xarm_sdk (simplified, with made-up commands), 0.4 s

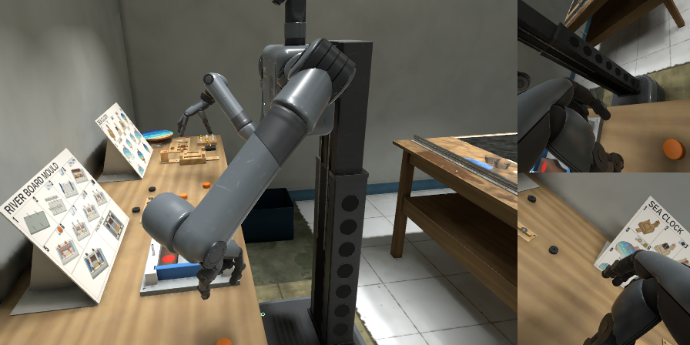R 372 -403 196, 0 0 -100, 100 0 0, 96, tips 17 -13 122, 29 106 123, 6 107 125, -18 107 121. L 326 527 131, 14 -18 -97, 77 64 0, 30, tips 17 -15 123, 26 -78 125, 6 -44 75, -13 -40 67. Base. Camera 327 1125 590, -13 -92 -36, -99 15 -2
right.set_servo_cartesian([372.3, -403.4, 195.7, 180.0, -0.1, 90.0])
right.set_gripper_position(850)
right.move_thumb(16.8, -12.7, 121.9)
right.move_index(29.1, 106.0, 123.5)
right.move_middle(5.6, 107.0, 124.6)
right.move_ring(-18.0, 106.8, 121.1)
left.set_servo_cartesian([325.5, 526.5, 130.6, -179.7, 13.2, 129.9])
left.set_gripper_position(265)
left.move_thumb(17.0, -14.6, 123.5)
left.move_index(26.4, -78.1, 124.8)
left.move_middle(5.6, -44.0, 74.8)
left.move_ring(-13.1, -40.2, 66.8)
base.move(0.0, 0.0, 0.0)

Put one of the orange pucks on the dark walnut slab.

right.set_servo_cartesian([372.8, -403.3, 195.5, 180.0, 0.0, 90.0])
left.set_servo_cartesian([323.6, 564.1, 79.5, -180.2, 14.4, 132.1])
left.set_gripper_position(267)
left.move_thumb(17.1, -14.3, 123.5)
left.move_index(25.9, -78.2, 124.7)
left.move_middle(5.6, -44.0, 75.1)
left.move_ring(-13.1, -40.1, 67.1)
base.move(-0.2, 0.0, 0.0)
